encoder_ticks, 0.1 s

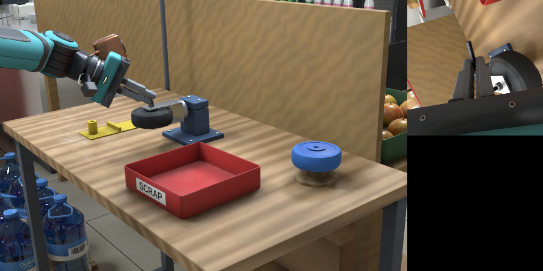R joints -50 -23 129 -65 52 -2, 482 250 144, 86 -9 -50, -49 6 -87, 5. Camera 330 -959 481, 21 92 -34, 97 -23 -4
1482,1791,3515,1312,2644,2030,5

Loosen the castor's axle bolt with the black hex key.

1503,1785,3520,1318,2597,1998,0
